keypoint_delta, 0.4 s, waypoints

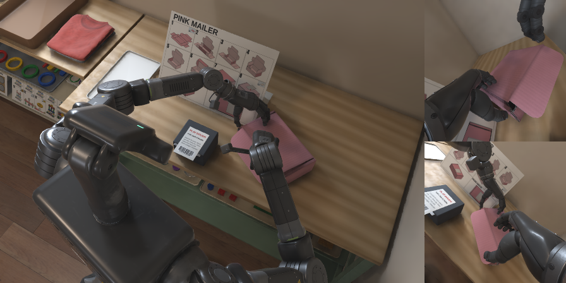R 142 1013 601, -4 100 9, 20 -8 98, 67, tips 15 6 124, 21 88 125, 4 88 125, -12 89 122, -27 90 109. L 149 1095 777, 23 95 -20, -97 24 6, 78, tips 17 -3 125, 21 -93 126, 4 -98 126, -12 -93 122, -27 -95 107. Base. Camera 1924, 1 84 54, 100 -1 0

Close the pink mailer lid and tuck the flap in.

R506472484499500496501500504t500500500i500499500m500500500r500500500l500501500 L509438514503498499493502501t499494500i500503500m500503499r500500500l500500500 B500500500
